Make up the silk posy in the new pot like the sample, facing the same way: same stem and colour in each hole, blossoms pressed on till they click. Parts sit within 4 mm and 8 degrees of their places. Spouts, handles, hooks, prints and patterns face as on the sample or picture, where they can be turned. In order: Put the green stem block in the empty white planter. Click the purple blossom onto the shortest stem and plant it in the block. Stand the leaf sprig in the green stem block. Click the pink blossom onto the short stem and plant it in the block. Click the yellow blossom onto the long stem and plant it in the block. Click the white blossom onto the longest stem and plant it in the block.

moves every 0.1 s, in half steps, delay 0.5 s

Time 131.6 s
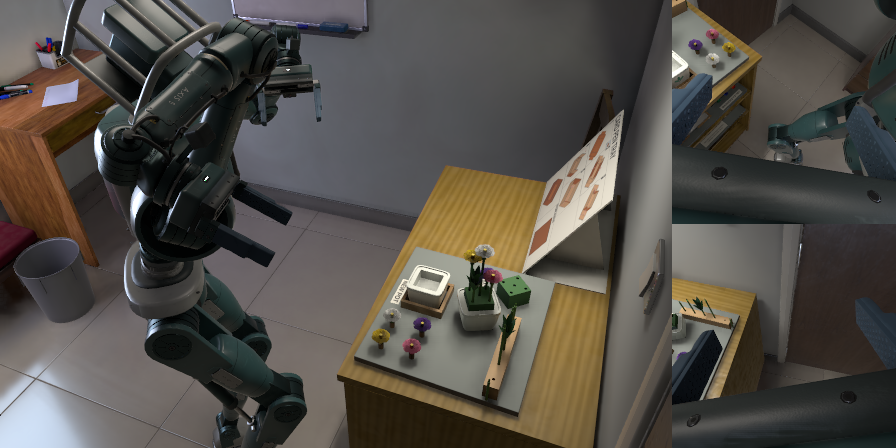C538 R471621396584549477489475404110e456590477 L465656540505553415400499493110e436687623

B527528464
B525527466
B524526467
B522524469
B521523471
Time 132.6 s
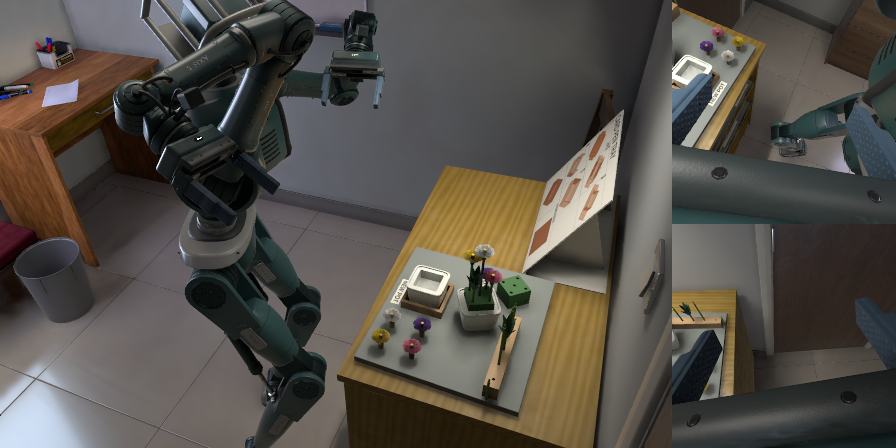C538 R462621415574549454462475411110e470590496 L497656555481553417402499522110e493687643

B512514482
B511512485
B509510487
B508508489
B506507492
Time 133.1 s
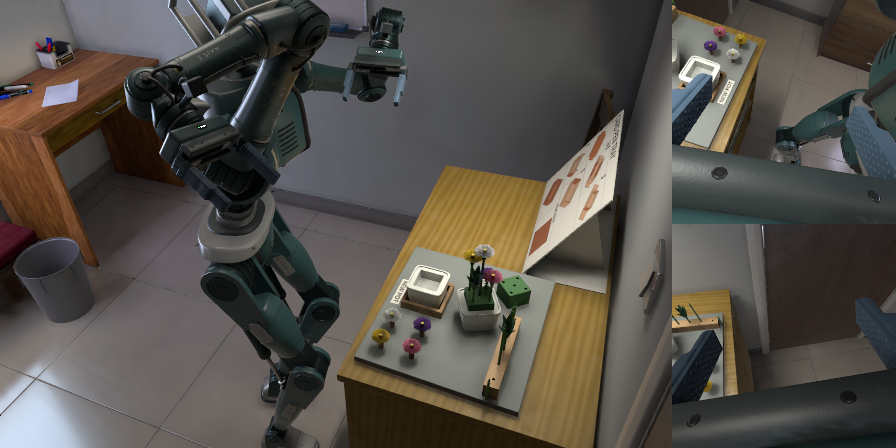C538 R460621421570550448454475415110e476590502 L507656558474553420405499530110e513687646

B505506494
B503504496
hold
hold
hold
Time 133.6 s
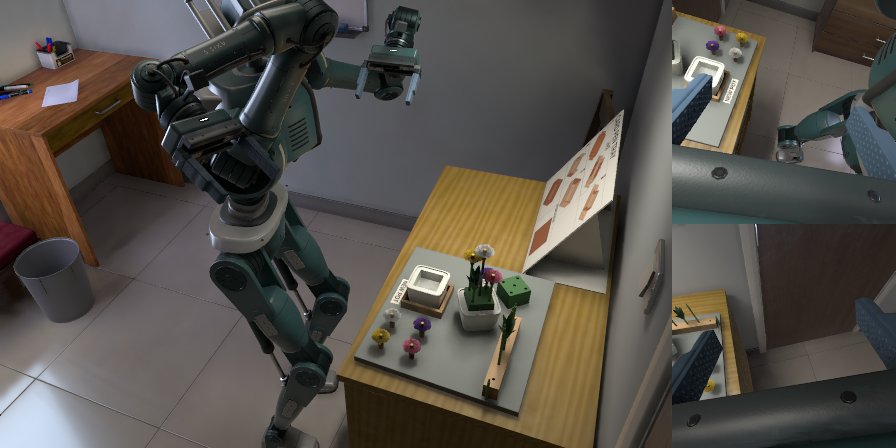C538 R459621425566550444448475418110e480590505 L515656559469553421407499537110e524687647

hold
R500502500502502501500
R498504499504502501500
R497508498504504501500
R494512498506506502500
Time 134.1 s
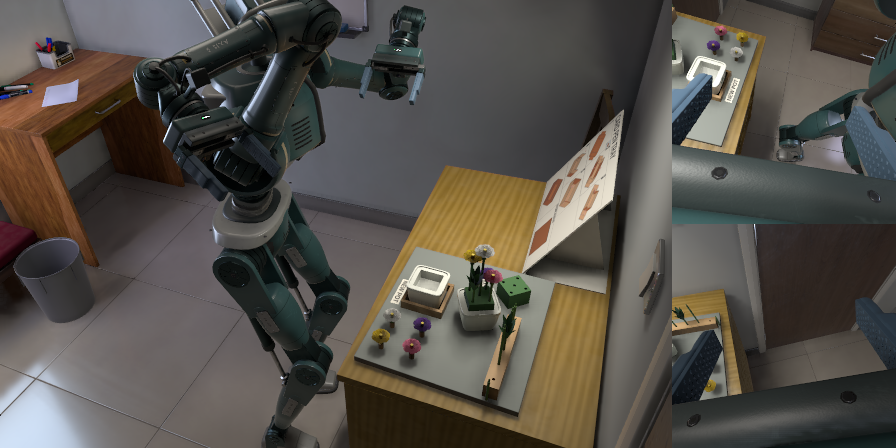C538 R459621427565550443447475419110e481590506 L516656560468553422407499538110e527687647

R494514498509510504500
R492516497512512504500e508506499
R490518497512512504500e506504499
R487522497515514504500e508506496
R485524496516518505500e513508493
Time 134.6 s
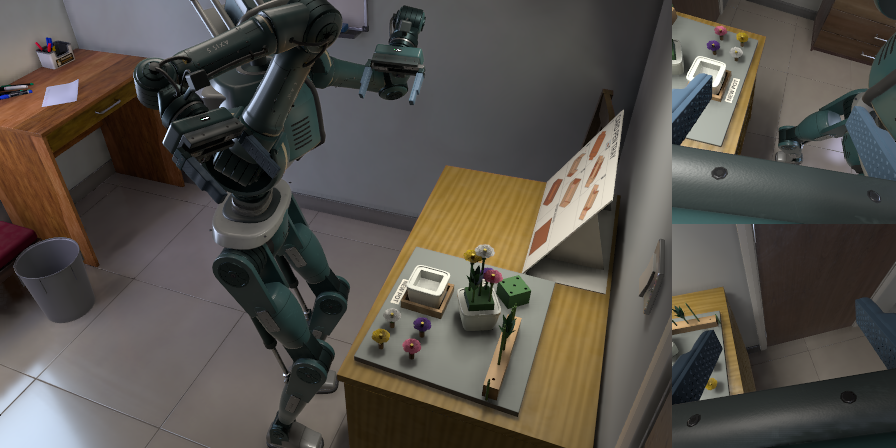C538 R459622426565551443447477419110e482590505 L516656559468553422407499538110e527687647

R484526495517520508500e516510492
R480528497518522509500e516512492
R477528500518524509500e517516491
R473528499518526509500e518516489
R470530500520530510500e520516487
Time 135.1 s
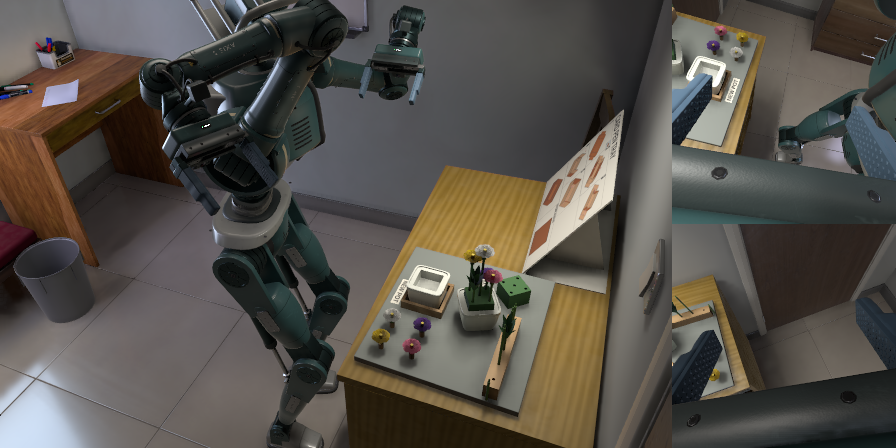C538 R456626426557559442439483423110e484592504 L516656560468553422407499538110e527687647

R467528500519532512500e521518489
R465526503517534513500e521520489
R461526505517536513500e523522490
R457524507516540515500e523524487
R454520508512542517500e525526487
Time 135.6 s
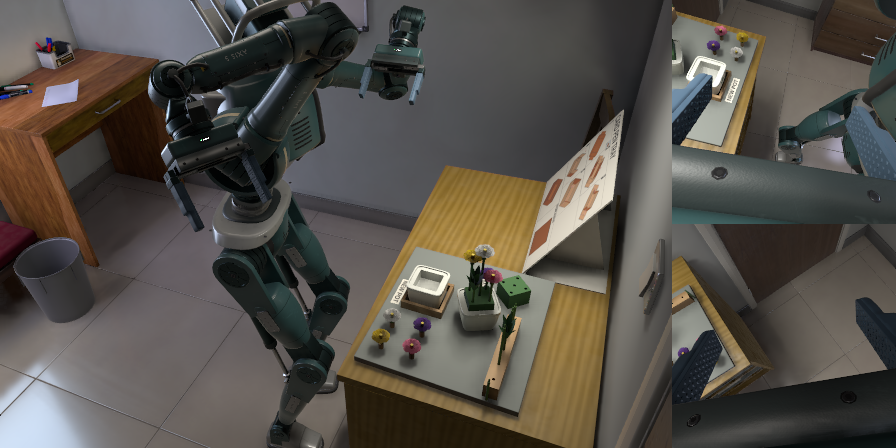C538 R450635425538573443423491436110e489595502 L516656560468553422407499538110e527687647

R450516510510544520500e527528485
R447512513509546522500e527532485
R446504514506548522500e524532485
R444498518503548525500e524534485
R444492518499548527500e525536484
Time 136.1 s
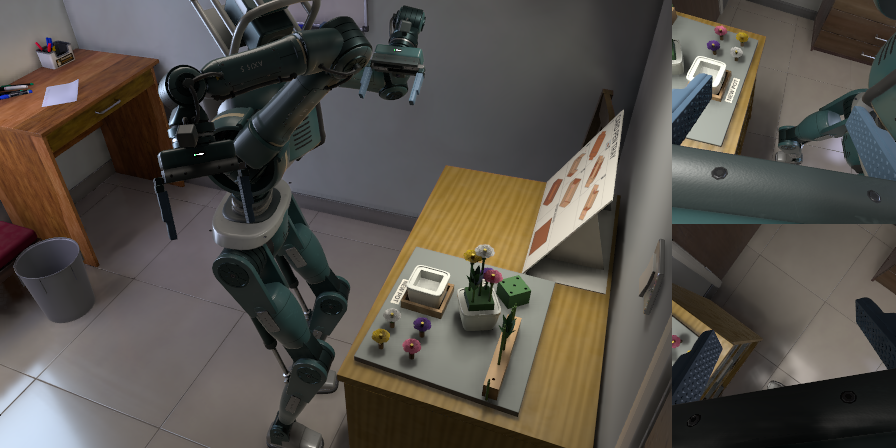C538 R440642426510585449407489464110e495601499 L516656560468553422407499538110e527687647

R445484519495548529500e525540484
R447476520491548531500e525542484
R449466521486546535500e523544483
R451458521484544538500e523546483
R457450520480542540500e521548483
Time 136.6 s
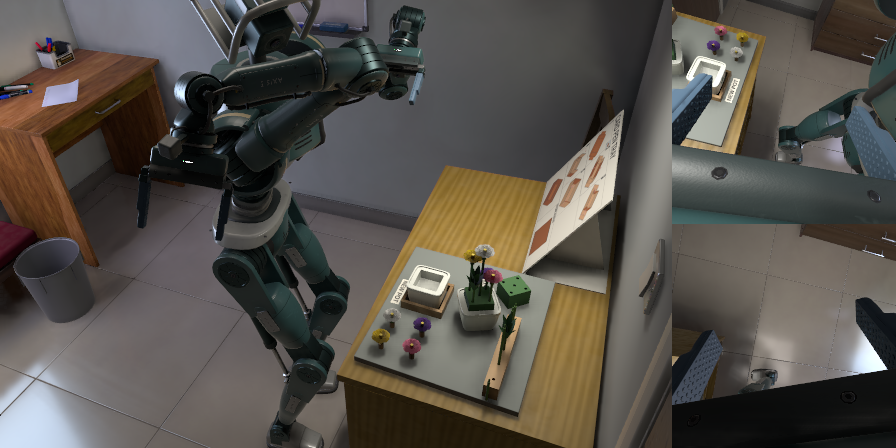C538 R425644430471586459405471505110e502609495 L516656559468553422407499538110e527687647

R463440519474540543500e521554483
R472434517470534545500e518554483
R481428515469530547500e517554485
R490422513468524549500e513556483
R502418507464518550500e512562481
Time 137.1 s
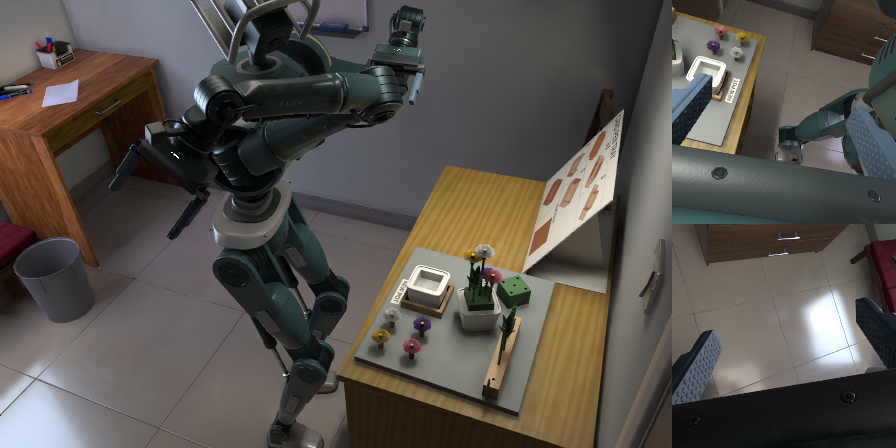C538 R411638435435570471426449544110e508621490 L516656559468553422407499538110e527687647

R513416503463512552500e509560484
R524414498464504553500e508562486
R539416492464496553500e503568482
R548422486466490552500e501568483
R559426479470484553500e498564486
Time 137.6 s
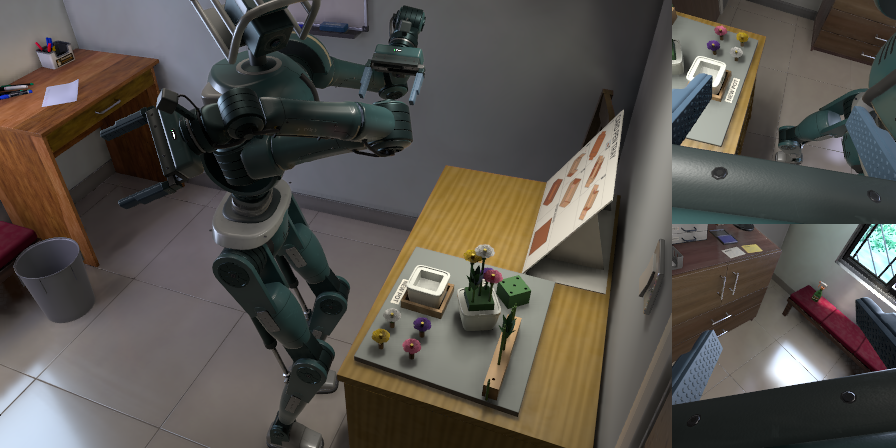C538 R403620439406530485470444577110e513635486 L516656560468553422407499538110e527687647

R571432473474478551500e495568486
R581440469478472549500e491570486
R592448462484466548500e488568489
R606458457490460546500e484568491
R624466453502456544500e484570495
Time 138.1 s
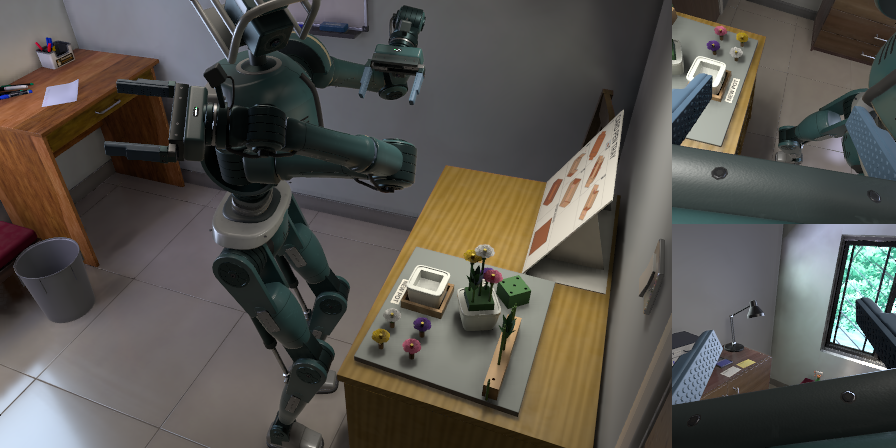C538 R411595438405472487496469595110e514653481 L516656559468553422407499538110e527687647

R638476454514456544500e485564503
R644486466526462542500e489550514
R642496482536470538500e495538526
R626502510542482534500e503520535
R602502538544494531500e510504543
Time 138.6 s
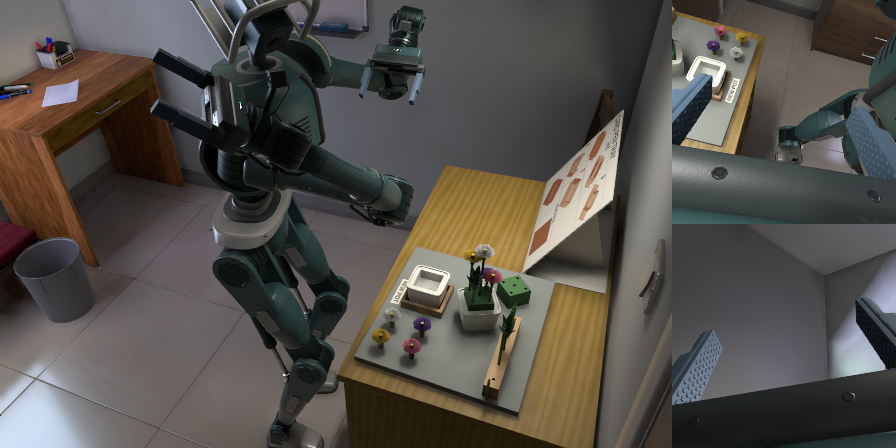C538 R435579429434431472479482596110e512671478 L516656559468553422407499538110e527687647

R585506557544504531500e512494550
R568514569543510536500e513490555
R561528575546512542500e512490557
R563540573547514554500e509492554
R569550568547512566500e506494552
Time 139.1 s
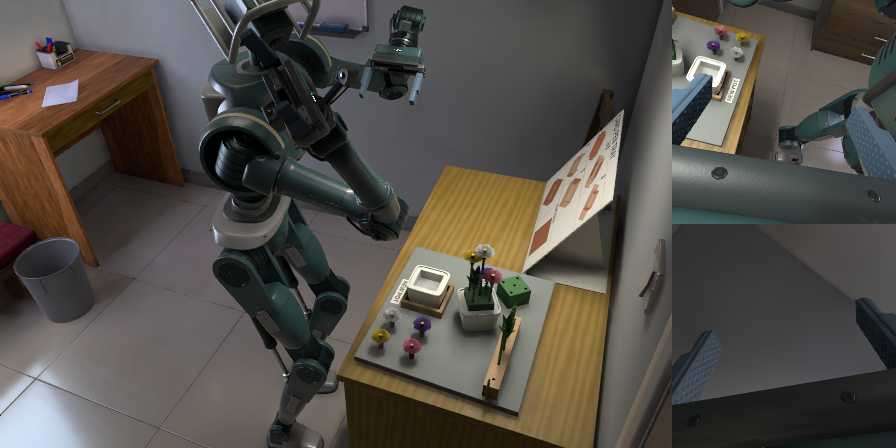C538 R472576423474426437463448577110e510682484 L516656559468553422407499538110e527687647

R571558562542508577500e501498548
R572562560537504584500e498502542
R572564560530500589500e497504533
R568564559525496589500e497504530
R561564562519492590500e497506528
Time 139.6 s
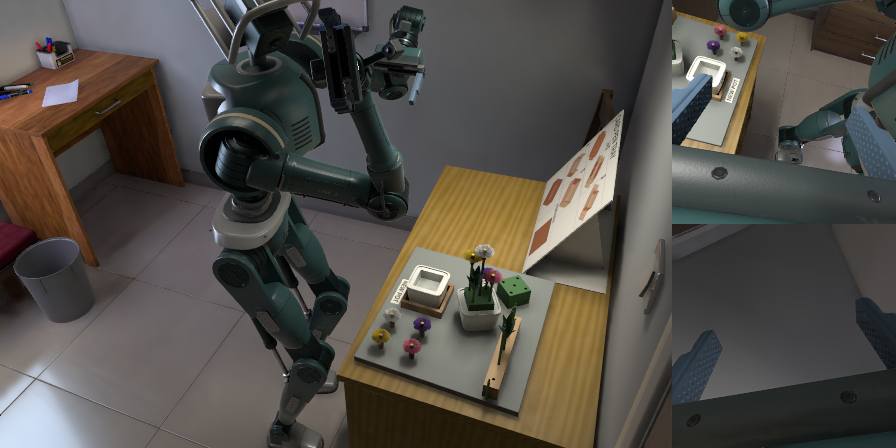C538 R493582441492453412498412547110e513681499 L516656560468553422407499538110e527687647

R553562566514490591500e496506522
R542560570506490590500e495508514
R528554572496492588500e496512492
R511540568480500575500e498518460
R491516548462510549500e496520426
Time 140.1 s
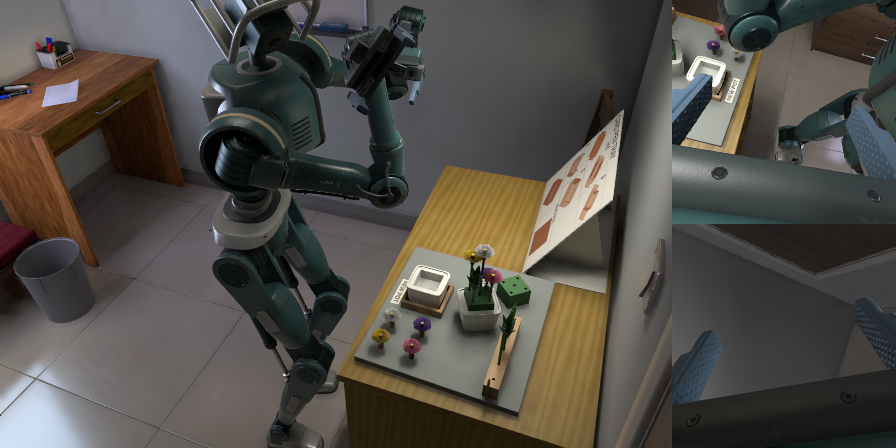C538 R511597457511483402562424521110e513681510 L516656559468553422407499538110e527687647

R478494529453514519500e492518398
R475484516447514500500e485512388
R478484516446512494500e479508389
R486488522446508494500e472504395
R496494525446504499500e465498398
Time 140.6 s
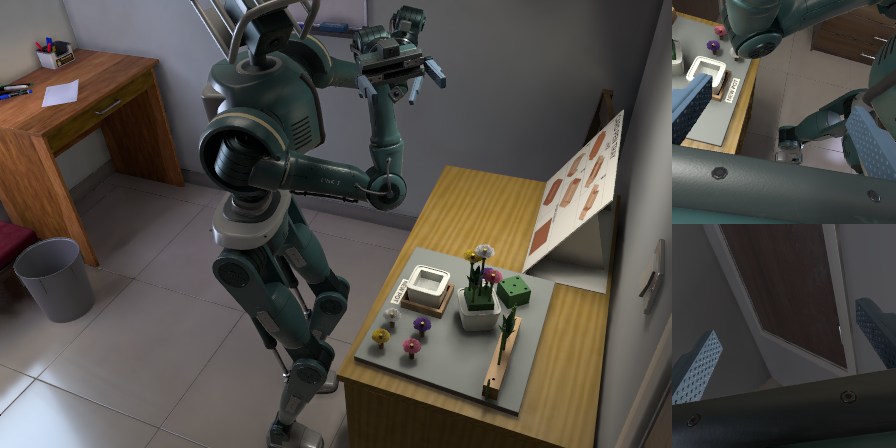C538 R522614479523501403597501523110e512685509 L516656560468553422407499538110e527687647

R517502531445494506500e458492397
R552510537446478514500e457480404
R590518541456462524500e462472421
R610526541471454531500e476470446
R614532539486452535500e488468466
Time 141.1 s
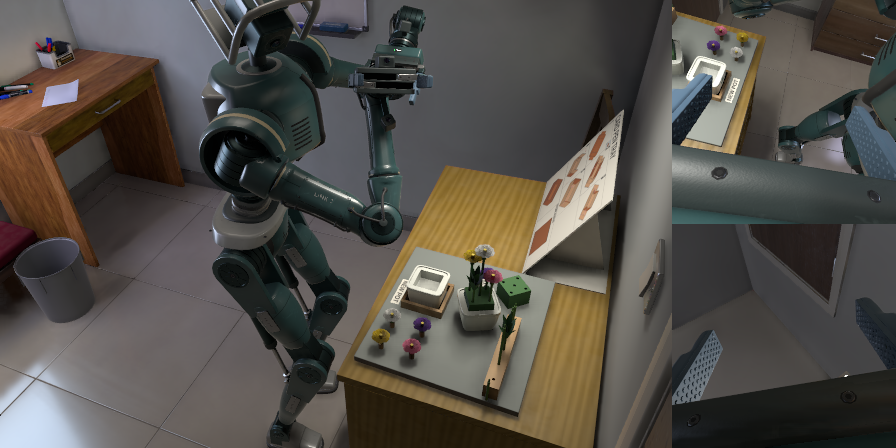C538 R516611485512456411599514507110e507688481 L516656559468553422407499538110e527687647

R608540537498452536500e495470476
R600546534505454536500e496474482
R593552530510458536500e498474486
R581558529518460536500e500470487
R574566529521462539500e498476489
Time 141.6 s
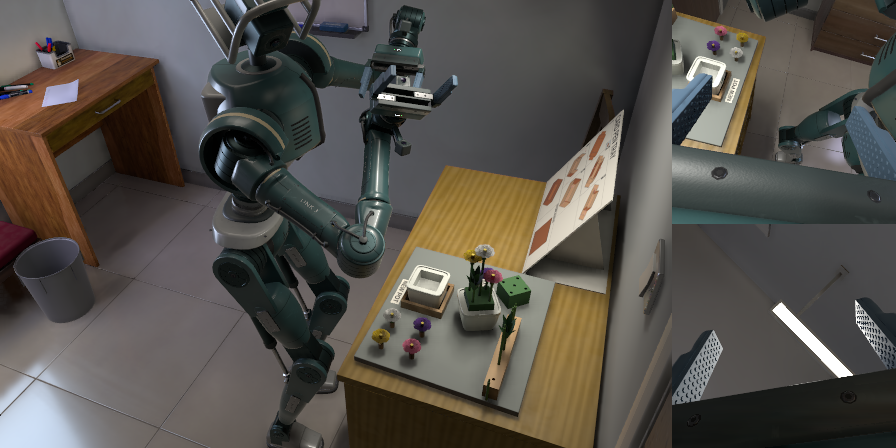C538 R534615495540427444592534521110e497683458 L516656559468553422407499538110e527687647

R565568524524466538500e499476492
R557572521528470539500e499474492
R545574520531474539500e499472492
R535574517532478537500e496478489
R529576515534482538500e498478493
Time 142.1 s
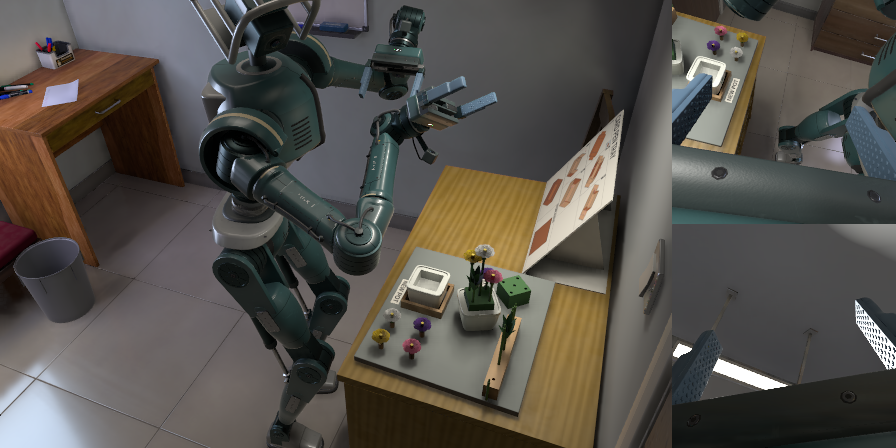C538 R558627503577447464564556553110e496675453 L516656559468553422407499538110e527687647

R520574513534486538500e498476493
R512570511535490537500e496480492
R505568506538494536500e494478491
R499564504538498536500e494478491
R495560504538502536500e496476492
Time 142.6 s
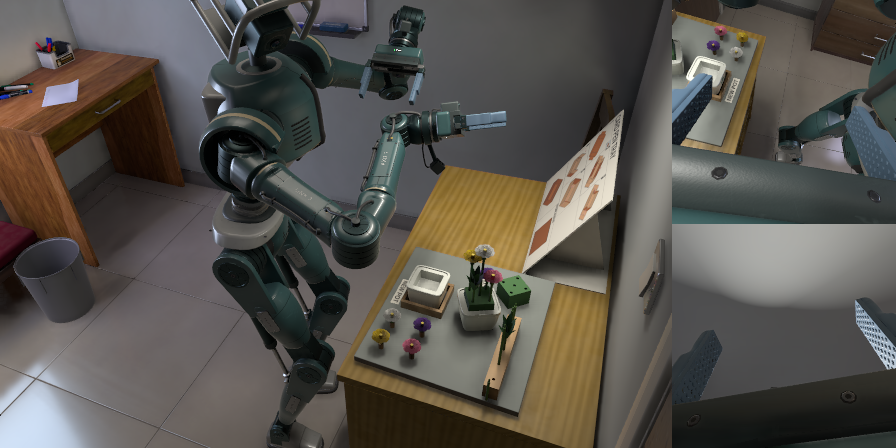C538 R573647509597485481525553581110e495669450 L516656559468553422407499538110e527687647

R491554498537506534500e495480494
R486550495536512532500e496482495
R482546491536518532500e498476496
R479538489533522533500e498478496
R477532485531524531500e498480496
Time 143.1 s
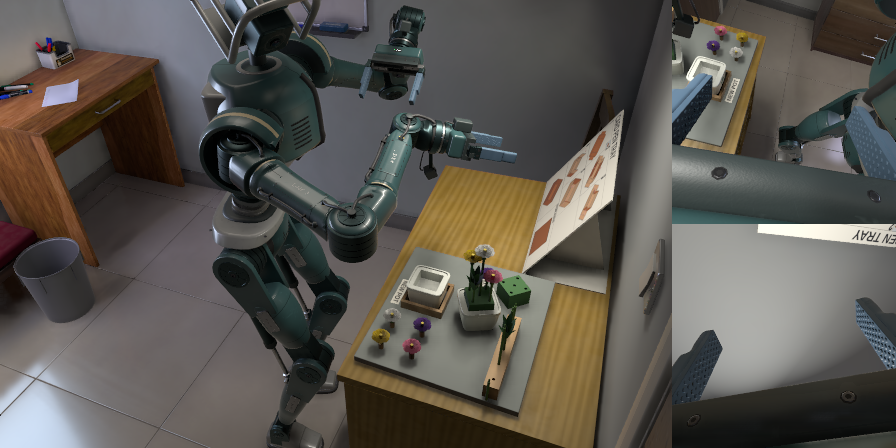C538 R577668512596527493501522597110e494663448 L516656559468553422407499538110e527687647

R475530483528528529500e498480499 Le498500503
R472526481524532528500e500478500
R469522479521534529500e500480500
R467518477518534526500e498480499
R465512476516536525500e500476503
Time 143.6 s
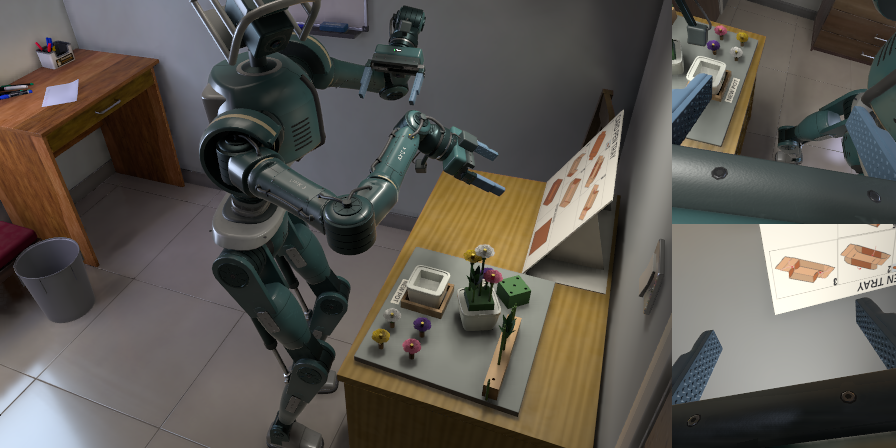C538 R573681511582557496513489599110e493657447 L516656559468553422407499538110e527687647

R464508478513536523500e500478503
R463506479509534522500e502484504
R461502478507534520500e500484503
R463498479505534519500e500482503
R465496480502532517500e500482503
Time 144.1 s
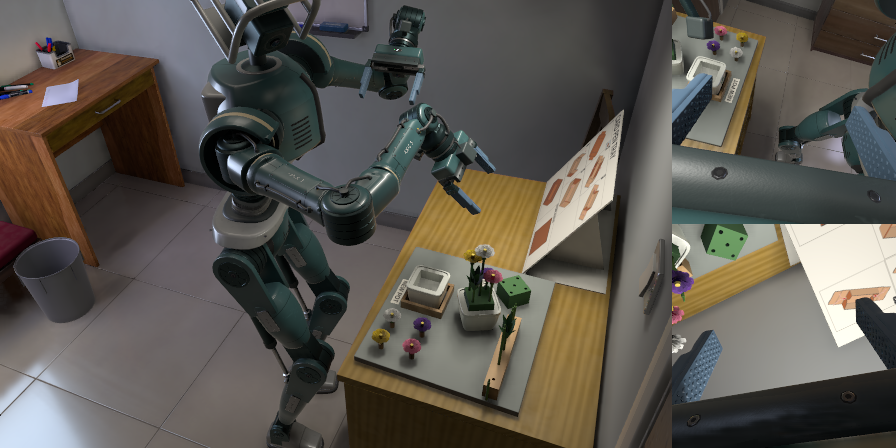C538 R564688505562578490546475585110e493652446 L516656559468553422407499538110e527687647

R466494482501528516500e500484503
R468494483501526516500e500486503
R469492484499524514500e500488503
R471490485499522512500e499490502
R473490489497520510500e500488503
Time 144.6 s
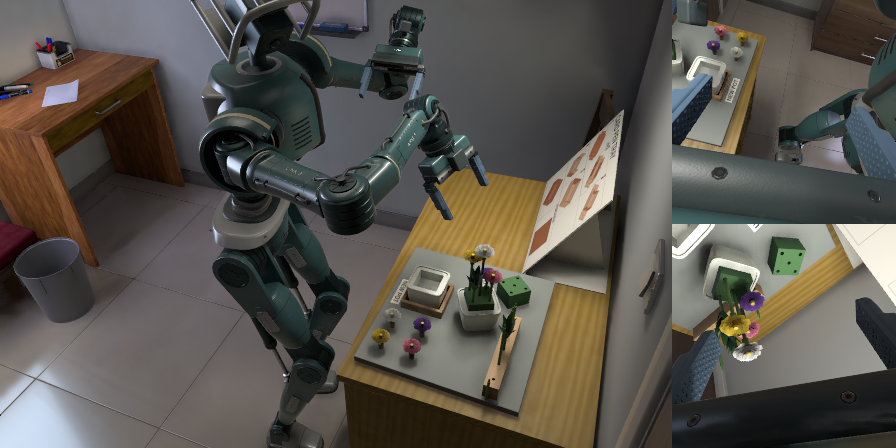C538 R555689500542589481573479565110e493646447 L516656559468553422407499538110e527687647

R477492490497518508500e500488503
R479492491497516508500
R483492492498512506500
R486494495498510506500
R491496496499508504500
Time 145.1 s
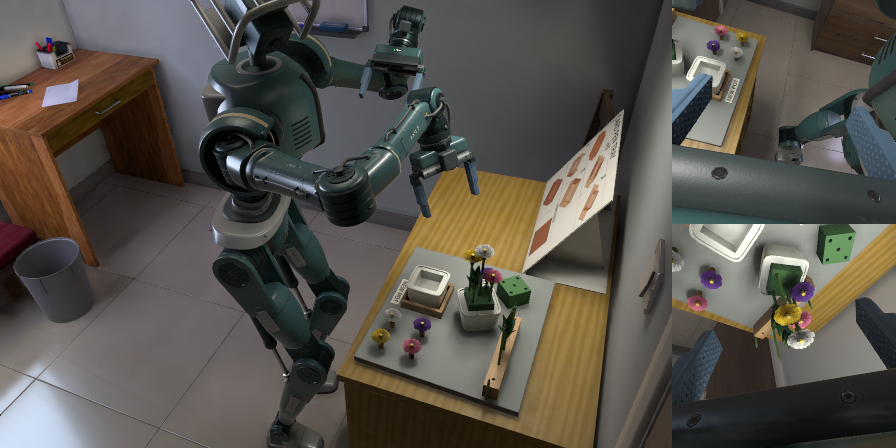C538 R545687495522594472590491542110e493643448 L516656560468553422407499538110e527687647

R494496498
R497498498499502502500
hold
R500500500500500500500
hold
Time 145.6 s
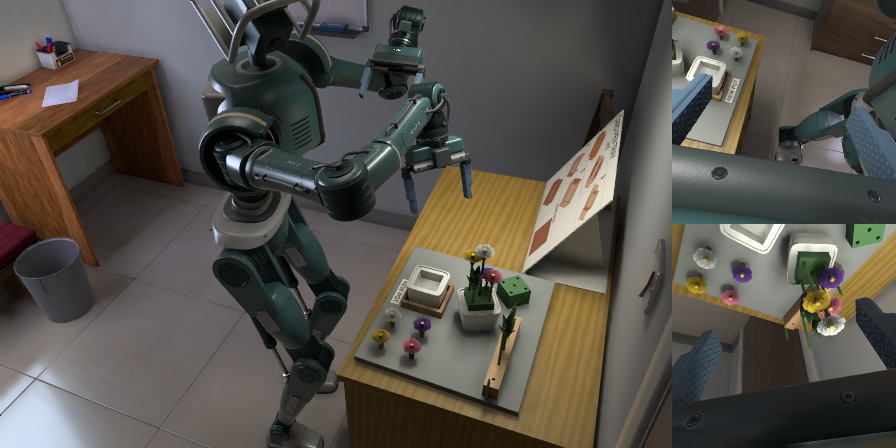C538 R539684493511594468596499529110e493640448 L516656559468553422407499538110e527687647

hold
R512512501500500500460e504490508
R526526505500500500460e507482513
R544540508500500500460e516482522
R557552508e529498532
R564562509e536520535
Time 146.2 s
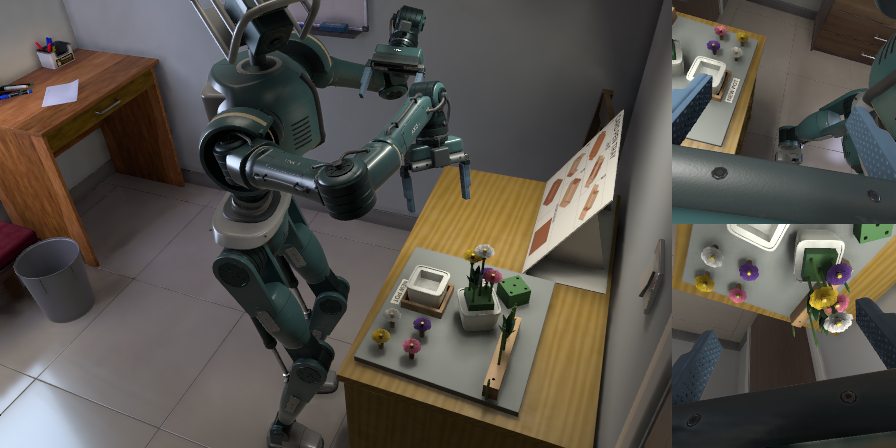C538 R539684493509594467596500527110e493640448 L516656559468553422407499538110e527687647

R568568509e538532536
R568568509
R568568509
R566570510500498497500
R561574506
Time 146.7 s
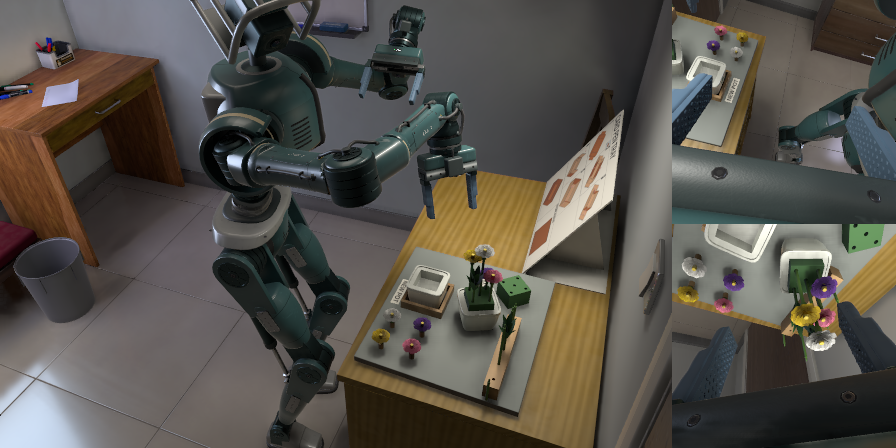C538 R548692494509594467596500527079e497638453 L516656560468553422407499538110e527687647

R552576504
R543574503
R529560502
R513542503
R504522501
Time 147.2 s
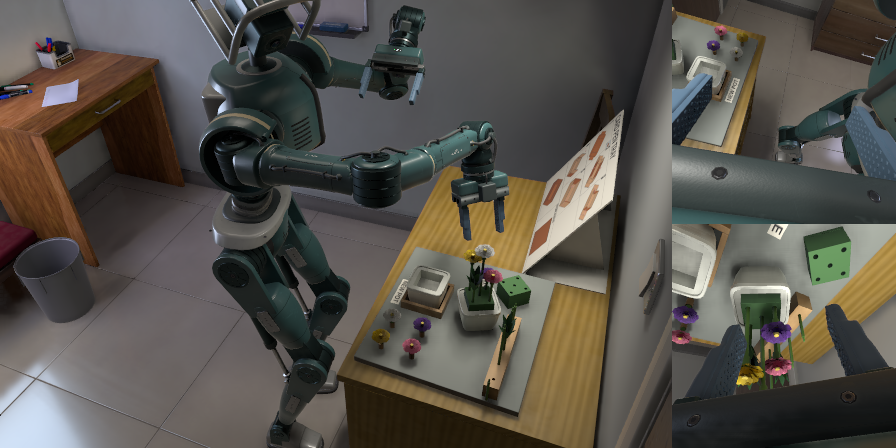C538 R566711497509594467596500527066e507648465 L516656559468553422407499538110e527687647

hold
hold
hold
hold
hold
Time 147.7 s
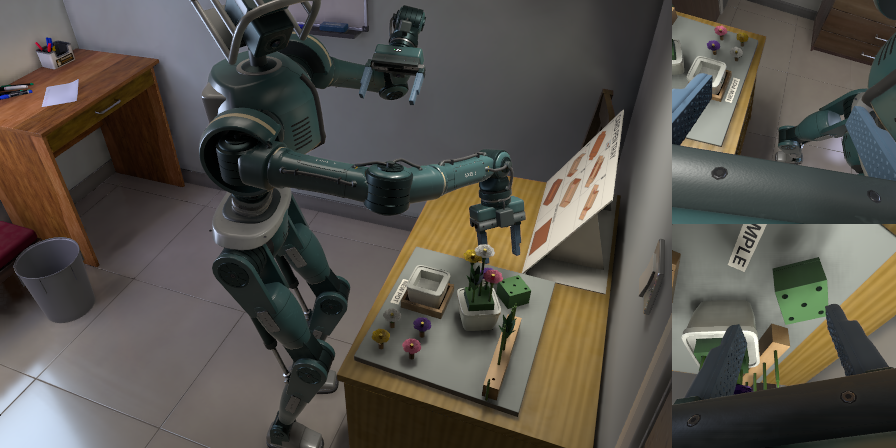C538 R576729497509594467596500527066e511659473 L516656559468553422407499538110e527687647

hold
R507510490
R516522479502500501500
R526534469
R534540463500498503500
R526544472
R515540487500500500497
R506534495
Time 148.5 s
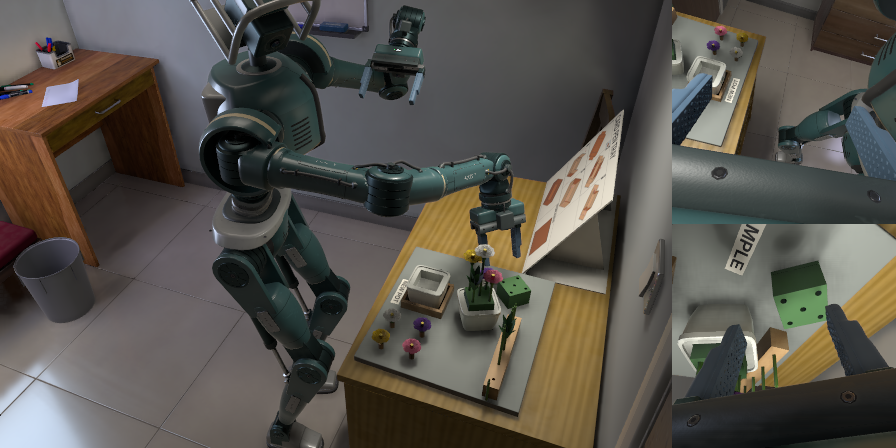C538 R577730496510594467596499527066e511660473 L516656560468553422407499538110e527687647

R501526498500500500497
R500514500
hold
hold
R500500500500500500497
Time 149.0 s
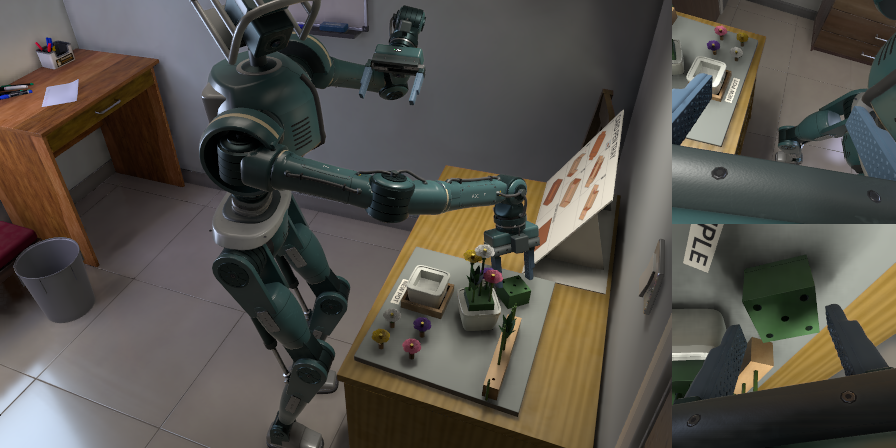C538 R583741489508594468596501527066e513668478 L516656559468553422407499538110e527687647

hold
R500500500500500500497
hold
R500500500500500500497
hold
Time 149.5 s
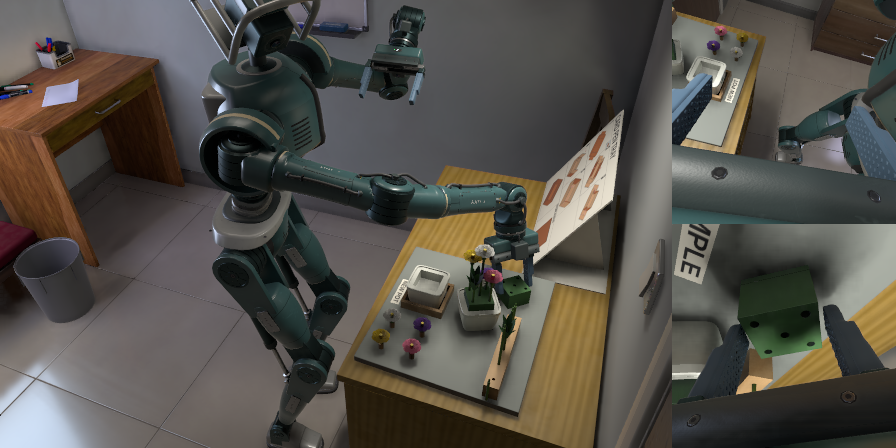C538 R583745489508594468596501527063e513670480 L516656559468553422407499538110e527687647

R500500500500500500497
hold
R499500502500500500497
R500500500500500500497
hold
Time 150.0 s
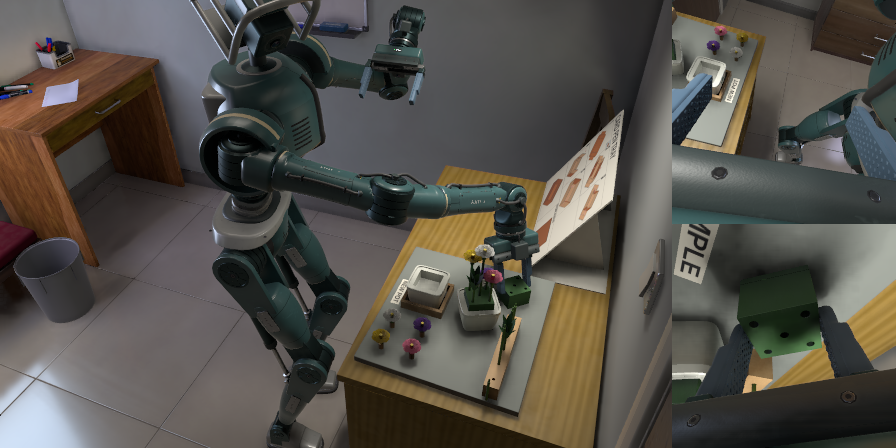C538 R583745489508594468596501527054e513670480 L516656559468553422407499538110e527687647

R500500500
R499500502500500500497
hold
hold
R500482500
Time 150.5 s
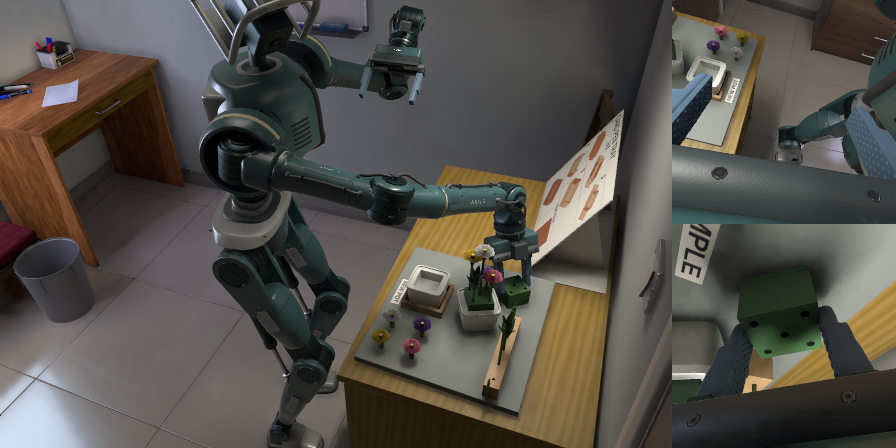C538 R583745489508594468596501527054e513670480 L516656559468553422407499538110e527687647

R497462500500496500500
R487446507501488498500e494460462
R471438515501480498500e488448450
R453440519500472500500
R439448521500468500500
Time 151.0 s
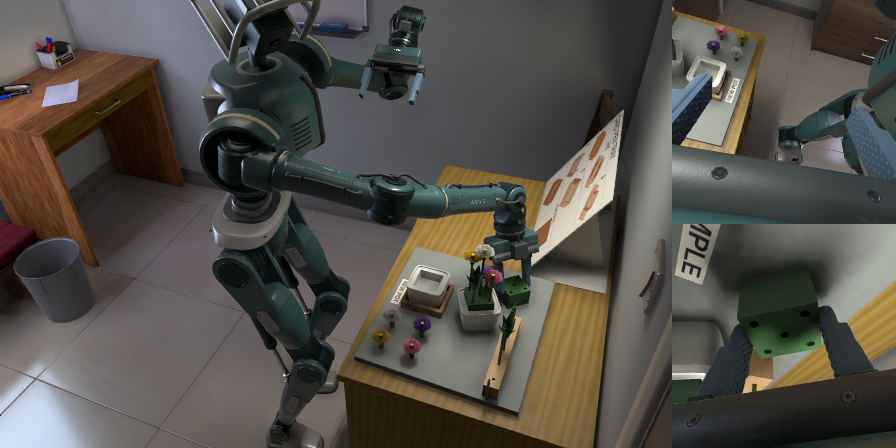C538 R583744489508594468596501527054e513670480 L516656559468553422407499538110e527687647

R431462518502466501500
R429472514500464503500
R426480509499462502500
R422484503500464500500e456480446
R418492498502464501500e448482443
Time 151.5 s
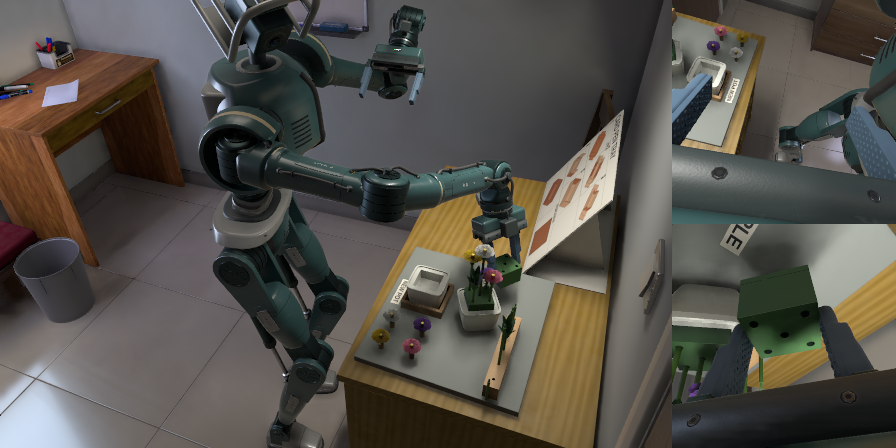C538 R575729493515594470590500544054e509659468 L516656560468553422407499538110e527687647

R418496495502464501500
R419504491502464501500
R424510487502468501500
R443518489500476500500
R465522493499486502500
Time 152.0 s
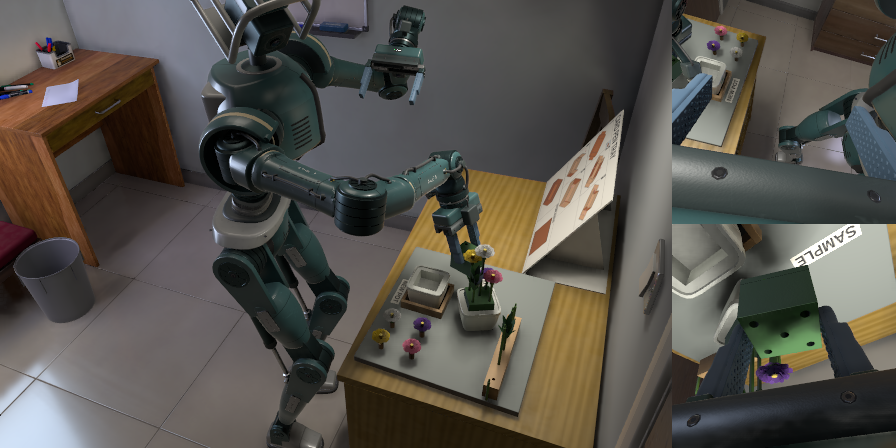C538 R555722495525594477569499572054e498652452 L516656560468553422407499538110e527687647

R484516498499494502500
hold
hold
hold
hold
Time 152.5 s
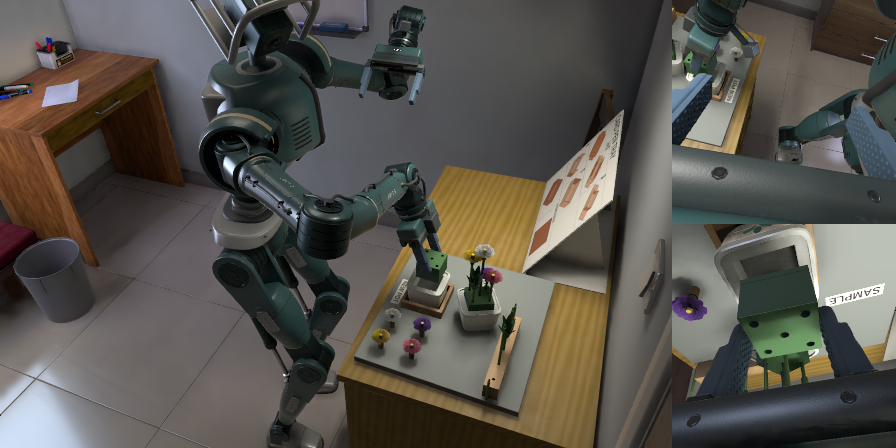C538 R536724492530594486546499589054e483653439 L516656559468553422407499538110e527687647

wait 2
R502506497
R504512495499498502500
R502516497
R500518500
R499520502
R499522502e506504505
R500522500
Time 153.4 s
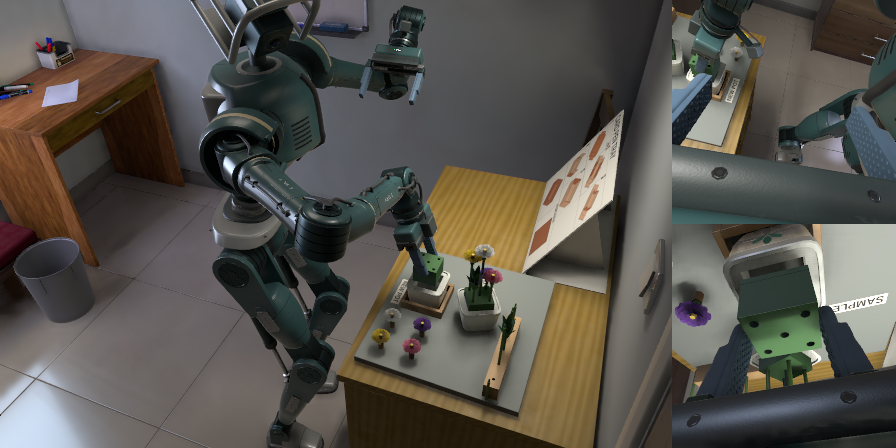C538 R535726492530594486545499589054e482654438 L516656560468553422407499538110e527687647

R500520500
R500516500
R500510500
hold
hold
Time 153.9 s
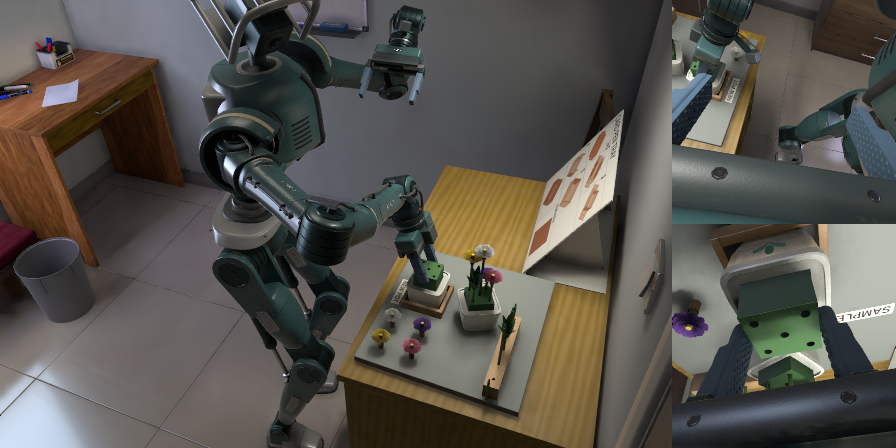C538 R535732492529594485544500590054e483656439 L516656559468553422407499538110e527687647

hold
R500502500500500500518
hold
hold
R500500500
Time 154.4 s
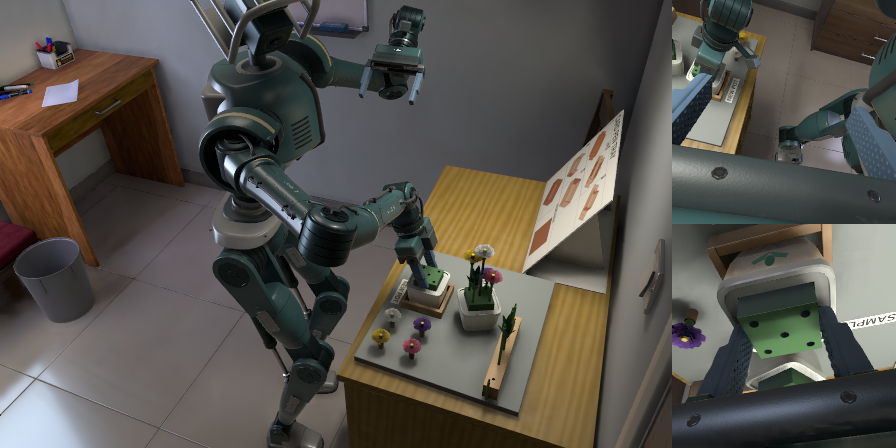C538 R535735492529594485544500590054e484657439 L516656559468553422407499538110e527687647

hold
hold
hold
hold
R500488500
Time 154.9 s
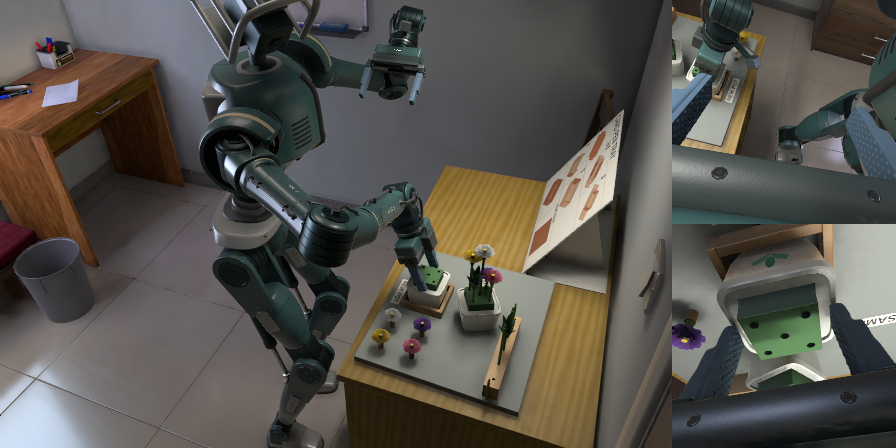C538 R535735492530594485544500590072e484658439 L516656559468553422407499538110e527687647

R498476499500500500477
R498468496
R497466488500502500500
R492474464
R488486440500504500500
R482500421500506500500e430494464
R481514413498506499500e426500466
R484530419498504499500e435510476
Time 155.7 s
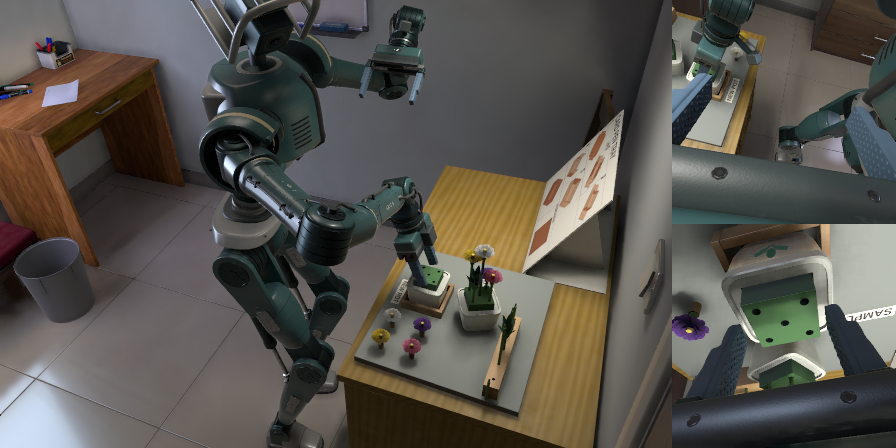C538 R535732492530594485544500590065e482656438 L516656559468553422407499538110e527687647

R485544431498504499500e451512482
R490544454e470512493
R495534481500502500500e491512498
R498520493
hold
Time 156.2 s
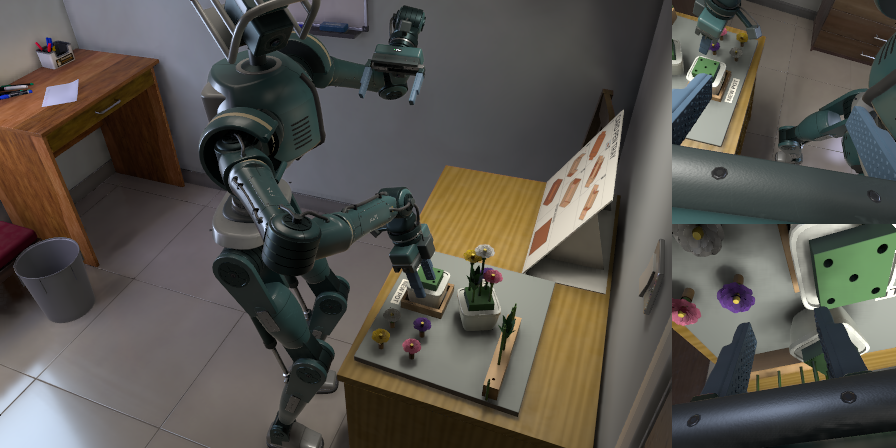C538 R531728474530594484548500588049e467654430 L516656559468553422407499538110e527687647

hold
hold
R502508501
R503518502500500497500
R502524501
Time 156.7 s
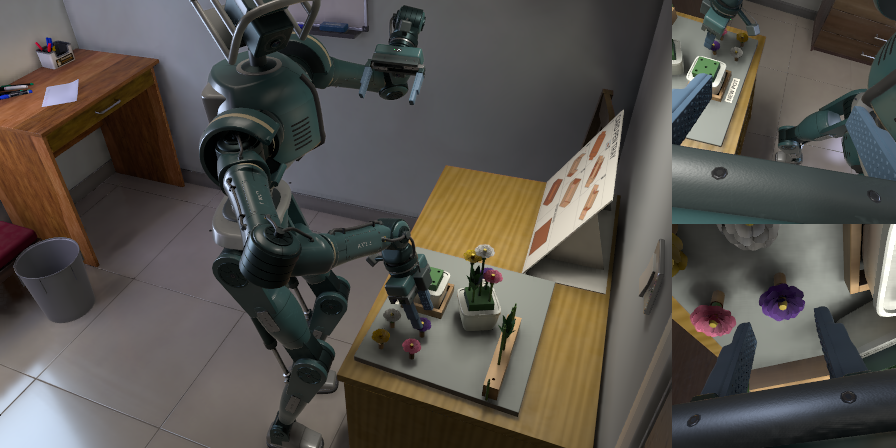C538 R529738464530594483550500587049e460657428 L516656559468553422407499538110e527687647

R499526502500500500497
R499524502
R500518500
R500512500500500500497
R500506500
R500504500500500500497
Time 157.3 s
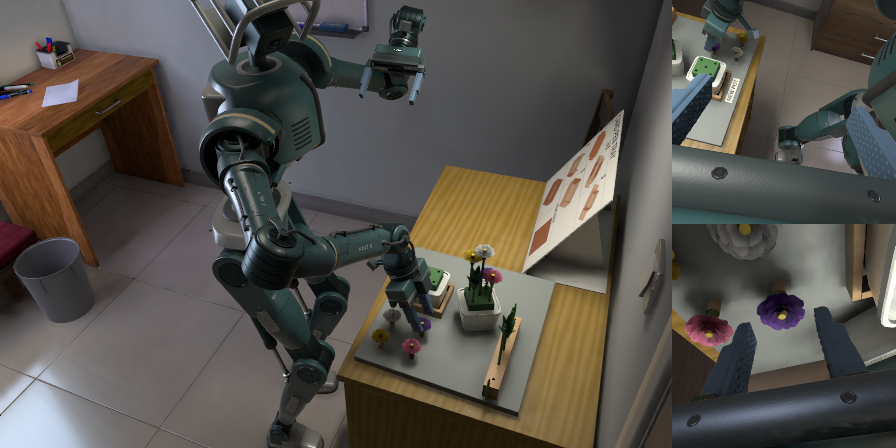C538 R529741464531594482550500587049e461659429 L516656559468553422407499538110e527687647

hold
R500500500500500500497
hold
R500498500500500500497
hold
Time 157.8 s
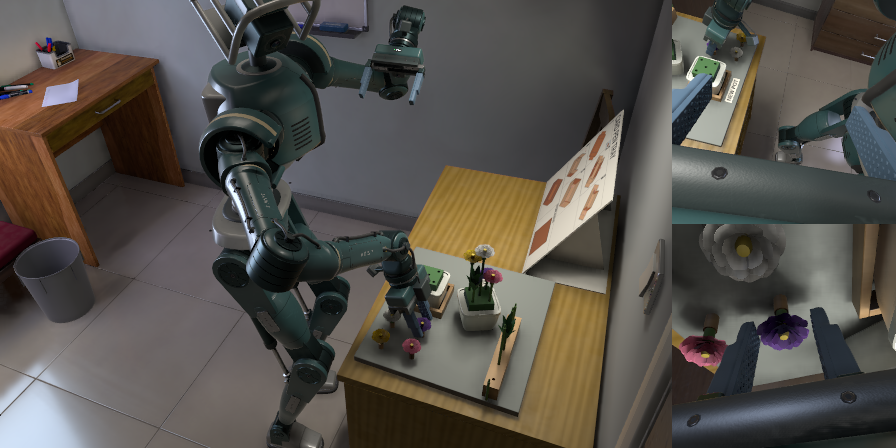C538 R529746464530594482550500587043e463660429 L516656559468553422407499538110e527687647

R500500500500500500497
hold
R500498500500500500497
R500484500
R502468497500500500497
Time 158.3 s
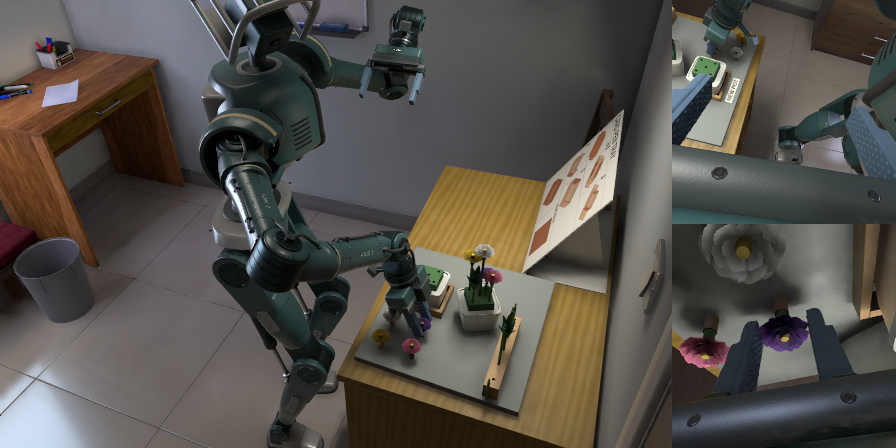C538 R529746464530594482550500587037e463660429 L516656559468553422407499538110e527687647

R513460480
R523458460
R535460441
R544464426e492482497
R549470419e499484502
